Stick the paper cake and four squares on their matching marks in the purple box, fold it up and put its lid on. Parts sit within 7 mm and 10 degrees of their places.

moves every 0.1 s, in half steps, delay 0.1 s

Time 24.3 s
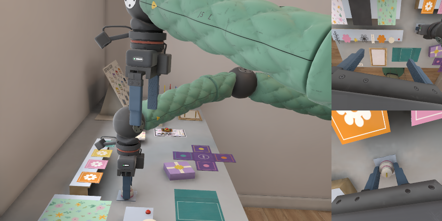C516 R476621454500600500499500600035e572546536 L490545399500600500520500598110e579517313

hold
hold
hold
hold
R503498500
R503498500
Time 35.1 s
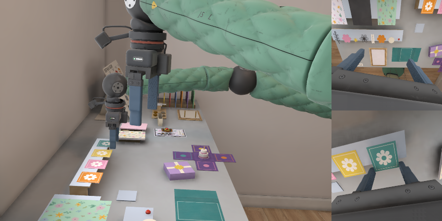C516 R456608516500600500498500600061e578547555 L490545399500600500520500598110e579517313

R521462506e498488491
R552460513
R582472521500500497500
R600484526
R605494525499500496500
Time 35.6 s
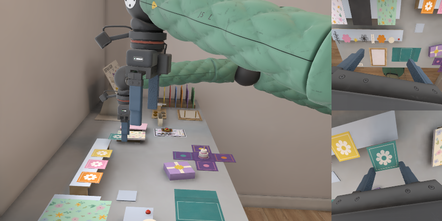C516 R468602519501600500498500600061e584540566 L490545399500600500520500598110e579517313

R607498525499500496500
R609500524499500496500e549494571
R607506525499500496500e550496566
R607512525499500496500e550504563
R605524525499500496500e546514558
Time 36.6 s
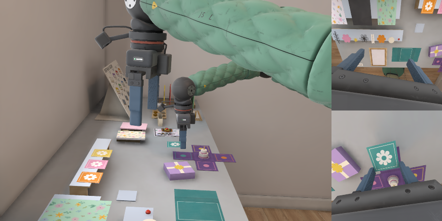C516 R521612531506600500498500600061e617537606 L490545399500600500520500598110e579517313

R525510507
R510502502
hold
hold
hold
hold
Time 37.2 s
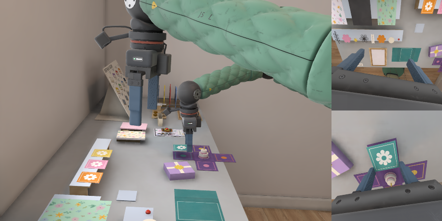C516 R525614533507600500498500600061e621538610 L490545399500600500520500598110e579517313

R502498499
hold
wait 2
R508512501
R517526501500500503500
R515534502
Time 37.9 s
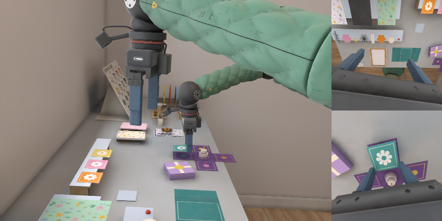C516 R526615532507600500498500600061e620539610 L490545399500600500520500598110e579517313

R508532501500500503508e490516498
R504520499
hold
R503498500
hold
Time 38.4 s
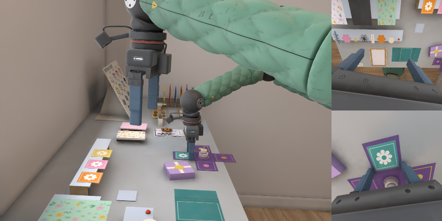C516 R528622532505600500498500600069e621541611 L490545399500600500520500598110e579517313

hold
R490488501500500503490
R479482500500500506474
R470488499500500506500
R469500501500500506500
R482512500
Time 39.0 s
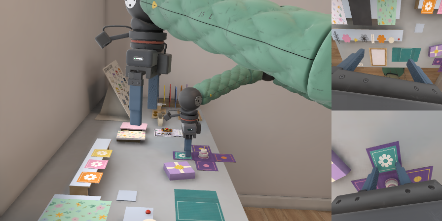C516 R523620532502600500498500600043e620541610 L490545399500600500520500598110e579517313

R496516501500500503500
R501510502
hold
hold
hold
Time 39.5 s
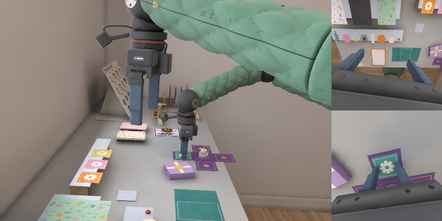C516 R521622532500600500498500600043e618542609 L490545399500600500520500598110e579517313

R500484500
R495462497e488488486
R477440486e476476473
R459430475501500502508e460476458
R443432465e446480444
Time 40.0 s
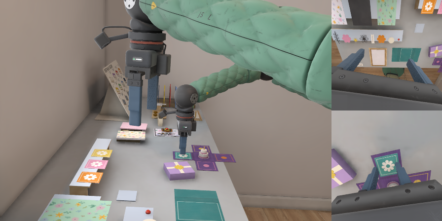C516 R518616531500600500498500600043e617539608 L489545399500600500520500598110e579517313

R432440459500500500500e436486433
R422454454e428494424
R418468452500500500509e426504419
R414482450e423512413
R414492450e427518410
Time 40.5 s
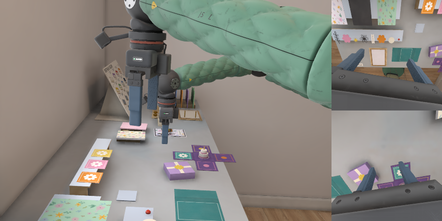C516 R497602518501600500498500600060e600534587 L489545399500600500520500598110e579517313

R414496450
R414498450500500503513
R414500450
R413498449
R418498452
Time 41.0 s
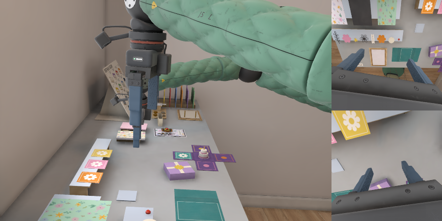C516 R475602506501600500498500600073e586537568 L490545399500600500520500598110e579517313

R424498455
R440500465
R459498477
R481496490
hold
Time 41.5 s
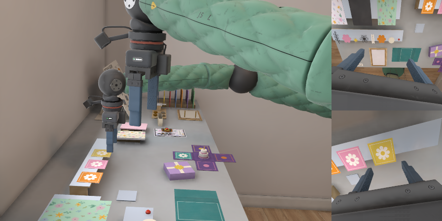C516 R456602495500600500498500600073e575544544 L489545399500600500520500598110e579517313

hold
hold
R504510502
R504524502500502500497
R504528502
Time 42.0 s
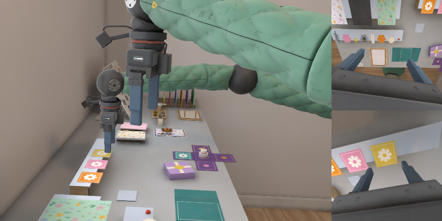C516 R456603494500600500498500600073e574544543 L490545399500600500520500598110e579517313

R504522502500500500497
R504512502500500500496
hold
hold
R504496502500500500497
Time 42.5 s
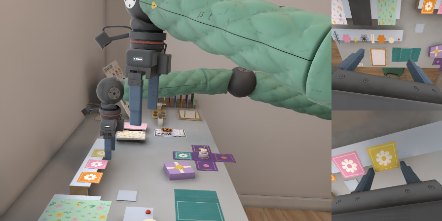C516 R456609494500600500499500600066e574547544 L490545399500600500520500598110e579517313

hold
R503496503500500500497
hold
R503496500500500500497
hold
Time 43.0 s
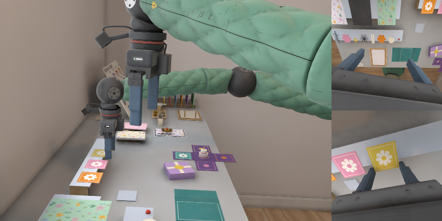C516 R456608494500600500499500600061e574547543 L490545399500600500520500598110e579517313

hold
R503498503
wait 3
R504496502
R505486503
R511470506e498496483
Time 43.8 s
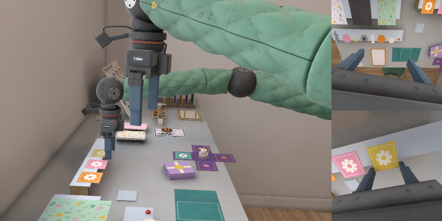C516 R456608494501600500499500600061e574547543 L490545399500600500520500598110e579517313

R530462519
R557464538
R576480553
R585488561499500498500
R591496561499500496500
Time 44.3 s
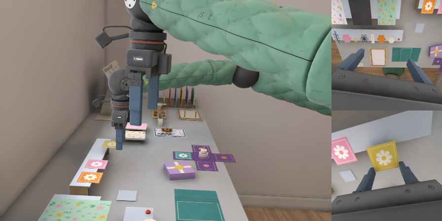C516 R466602501500600500499500600061e581539558 L490545399500600500520500598110e579517313

R590498560
R590498560500500497500e549492577
R590498560500500497500
R591496561499500496500
R591498561
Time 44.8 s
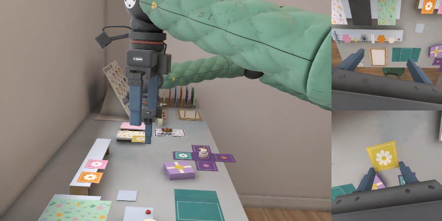C516 R489601517501600500499500600061e597534583 L490545399500600500520500598110e579517313

R589498563
R588498561500500497500e556504560
R588502558e559502558
R590506560502500496500
R587512560
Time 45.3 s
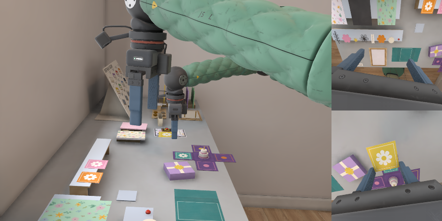C516 R515602534504600500499500600061e619534607 L490545399500600500520500598110e579517313

R587522560499500496500
R581528556
R577534552500500497500e557522543
R564532542500500497500
R548522530
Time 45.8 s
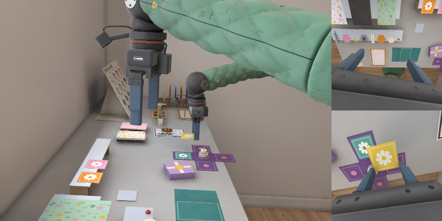C516 R535609548506600500499500600061e635538620 L490545399500600500520500598110e579517313

R530514519
hold
R504498502
hold
hold
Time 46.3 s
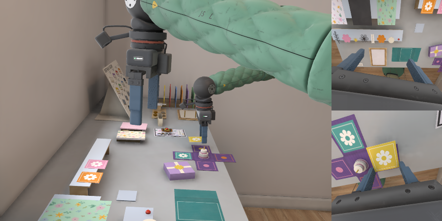C516 R542613553507600500499500600061e642541624 L490545399500600500520500598110e579517313

R513506499
R526518499
R530528501
R525532502
R517532501
